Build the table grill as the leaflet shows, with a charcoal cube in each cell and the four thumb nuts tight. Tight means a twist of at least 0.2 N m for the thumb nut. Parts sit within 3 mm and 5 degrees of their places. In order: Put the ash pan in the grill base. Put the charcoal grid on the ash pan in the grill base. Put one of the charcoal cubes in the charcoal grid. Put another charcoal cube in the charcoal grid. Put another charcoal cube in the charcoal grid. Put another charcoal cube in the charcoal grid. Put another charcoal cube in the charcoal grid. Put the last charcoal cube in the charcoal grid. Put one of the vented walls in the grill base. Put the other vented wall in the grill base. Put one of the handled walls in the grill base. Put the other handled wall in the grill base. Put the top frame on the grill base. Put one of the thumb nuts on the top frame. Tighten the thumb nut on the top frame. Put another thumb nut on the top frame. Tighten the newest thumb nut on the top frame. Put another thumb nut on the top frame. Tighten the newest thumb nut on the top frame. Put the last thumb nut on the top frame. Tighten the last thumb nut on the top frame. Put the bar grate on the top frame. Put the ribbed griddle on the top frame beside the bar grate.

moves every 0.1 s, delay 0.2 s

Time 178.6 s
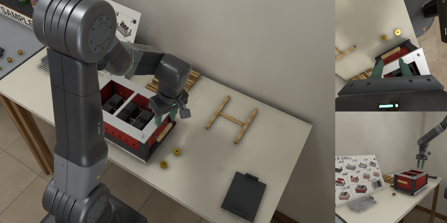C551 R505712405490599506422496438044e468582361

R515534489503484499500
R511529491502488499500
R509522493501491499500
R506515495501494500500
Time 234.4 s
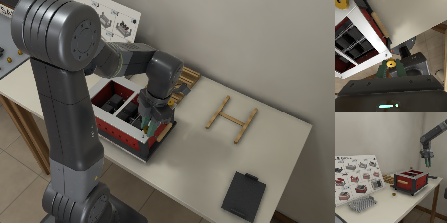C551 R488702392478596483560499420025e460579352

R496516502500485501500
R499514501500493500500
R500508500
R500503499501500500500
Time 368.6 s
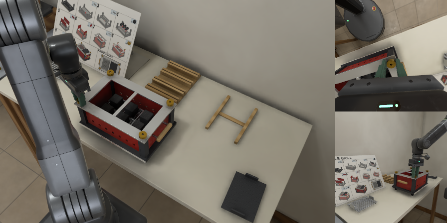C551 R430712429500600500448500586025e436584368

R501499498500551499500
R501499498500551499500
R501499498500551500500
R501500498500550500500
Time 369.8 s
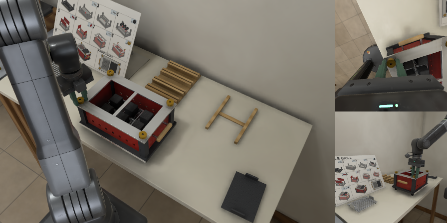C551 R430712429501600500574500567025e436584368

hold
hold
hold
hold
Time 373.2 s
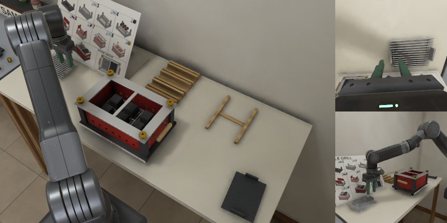C551 R400736500500600500415500553035e414635420

R500513499
R501509499
R501506499
R500502499
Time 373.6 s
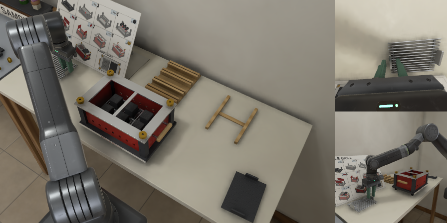C551 R399743500500600500416500554028e413638421

R500500499
hold
hold
hold
R500498498501500500472
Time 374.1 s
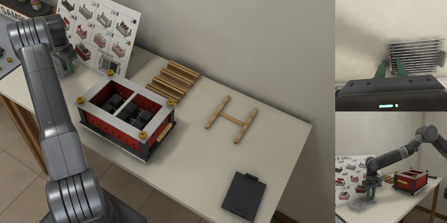C551 R399745500500600500416500554028e413639422

hold
R500499499500500500500
hold
hold
hold
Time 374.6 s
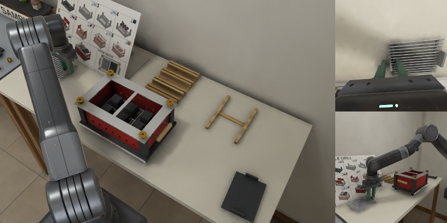C551 R399745500500600500416500554014e413639421

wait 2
R502493497500499500500
R504482496500498500500
R510472492500493500500
R519466485501487501500
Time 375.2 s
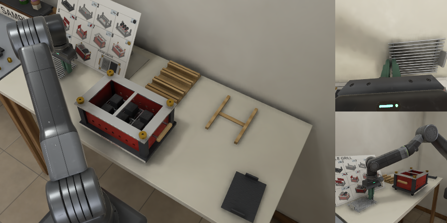C551 R400744500501600500416501553005e414636420

R528465478501481501500
R533465475500478500500
R534467474500477500500
R535467474500477500500
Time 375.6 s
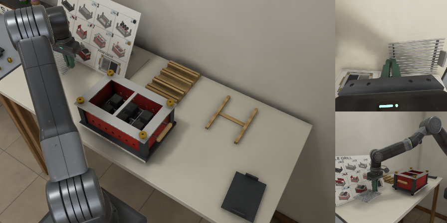C551 R409730493500600501406500533005e421620413

R535467473500476500500
R535467473500476500500
R534467473500477500500
R535467473499477500500
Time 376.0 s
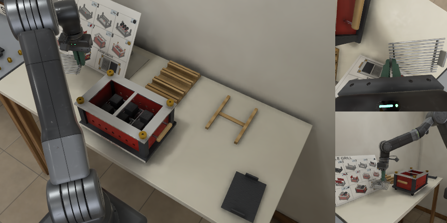C551 R422718483500600501400500502005e428609405

R536471472499476501500
R538476471500474501500
R540483469500473500500
R542491468500472500500
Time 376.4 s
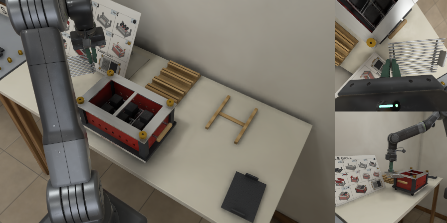C551 R440704470500600500408500462005e439595390

R541498469500472500500
R538501471500474500500
R530506477499480500500
R520513484499487500500
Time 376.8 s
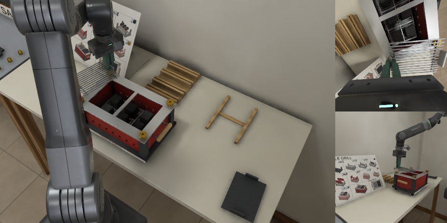C551 R457701457500600501431501427005e447589381

R510516491499493500500
R504514496500497500500
R501508498
hold
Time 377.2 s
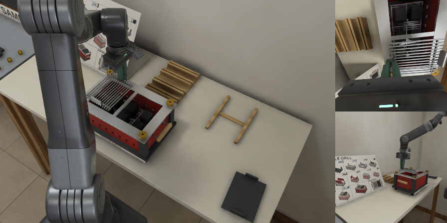C551 R465706452500600500445500416005e449589381

R500499498
R500499498499500501500
hold
hold
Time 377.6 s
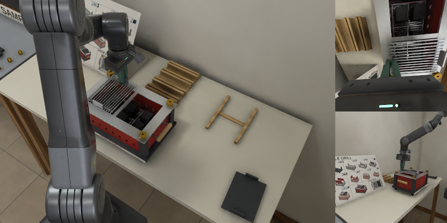C551 R465708452500600501446501416005e450590382

hold
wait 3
R500500499
R500502498499500500500
R500503498
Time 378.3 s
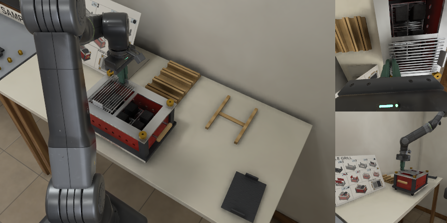C551 R465709452499600500446500416005e450590383

R500504498
R500504498
R500504498
R500502498
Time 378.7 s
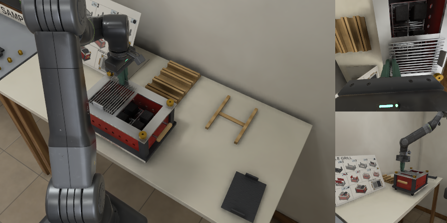C551 R465711451500600500446500416005e450591384

hold
R500499499
hold
hold
R500500498500500500522
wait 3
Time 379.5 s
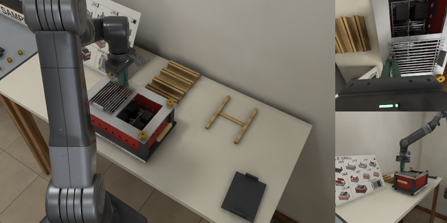C551 R465712451500600500446500416005e450591385

hold
hold
R501493499
R501481498
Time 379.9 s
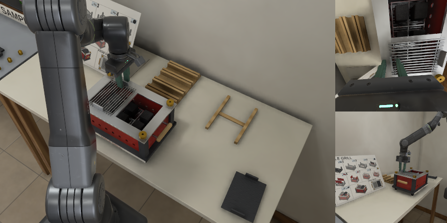C551 R465712451499600500446499416027e450591385

R509474493
R522476484
R534485475
R541495470500499500500
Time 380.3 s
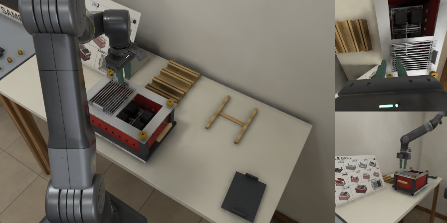C551 R470703448499600500446500416027e451587378

R545502468
R546504467500499499500
R546504467500498499500
R545504467
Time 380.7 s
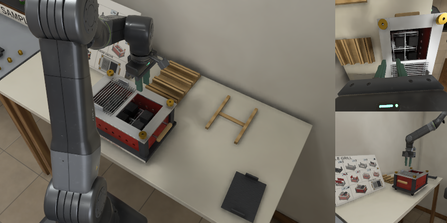C551 R488703435499600500447500415027e459585371

R545505468500499500500
R545506468500499500500
R545509468500499499500
R544513468500499499500
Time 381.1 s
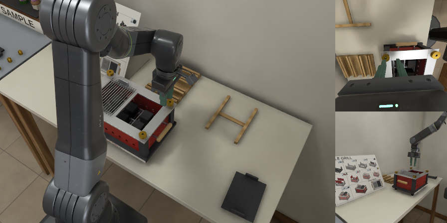C551 R508705421499600500449500414027e467584368

R543516469500498499500
R543518470
R543519470
R543519469500499499500
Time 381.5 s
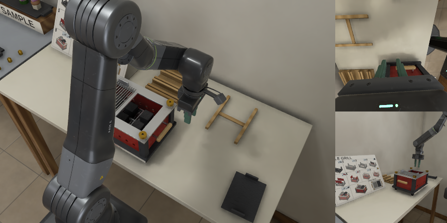C551 R527712408499600501450500413027e478587368

R542518469
R542518470500499500500
R542518470499499500500
R542518469499498499500
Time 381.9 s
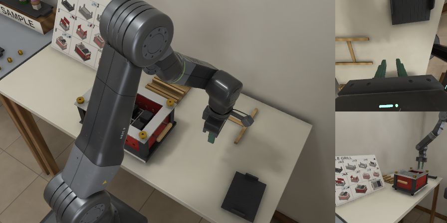C551 R546720395499600501452500412027e492592368

R540517470
R538516473
R533514477500499499500
R526511480
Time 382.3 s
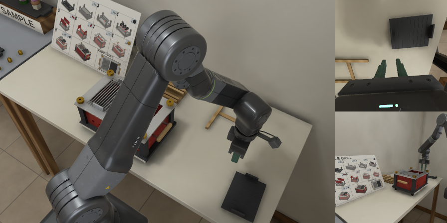C551 R565728382499600500453500412027e507599366

R519508485
R513505490
R506502495500500500500
R501500498
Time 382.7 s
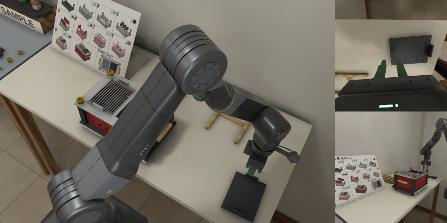C551 R574733376500600500454500411027e514604363

hold
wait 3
R498499500
R497499501
hold
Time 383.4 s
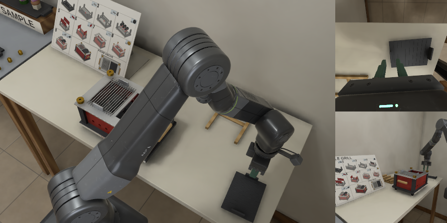C551 R575733375499600500454500411027e515604363

hold
hold
R499505500
R499512500
R499517500
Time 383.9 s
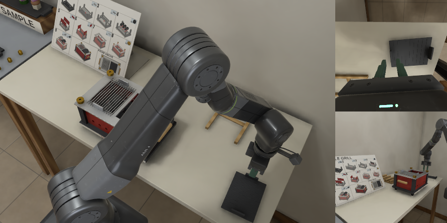C551 R574734375499600500454500411027e515605364

R499519500
R498517500
R498514500
R498510499
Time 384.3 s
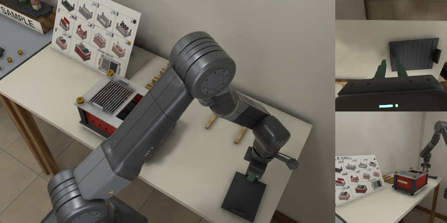C551 R574742376499600500454500411027e519609366

R499507499
hold
hold
hold
